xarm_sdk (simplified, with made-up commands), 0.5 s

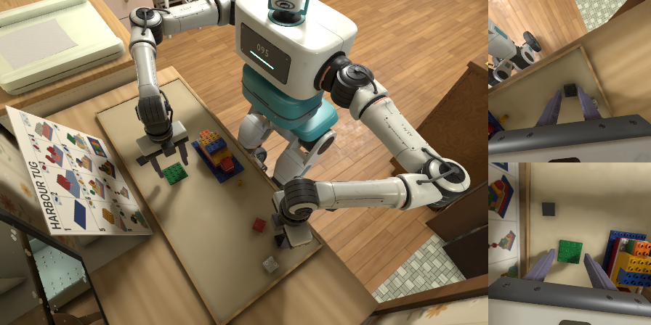R 499 -3 53, 0 0 -100, -99 10 0, 74. L 385 380 54, 0 0 -100, 39 92 -1, 42. Base. Camera 638 489 816, -36 -40 -84, -77 64 2
right.set_servo_cartesian([499.5, -3.2, 53.3, -179.9, -0.1, -95.8])
right.set_gripper_position(490)
left.set_servo_cartesian([384.9, 379.7, 53.8, -179.7, -0.1, 156.9])
left.set_gripper_position(276)
base.move(0.0, 0.0, 0.0)

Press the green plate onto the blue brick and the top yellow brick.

right.set_servo_cartesian([498.3, -2.7, 33.9, -179.8, -0.1, -95.8])
left.set_servo_cartesian([384.9, 379.7, 53.7, -179.7, -0.1, 156.9])
base.move(-0.1, 0.0, 0.0)
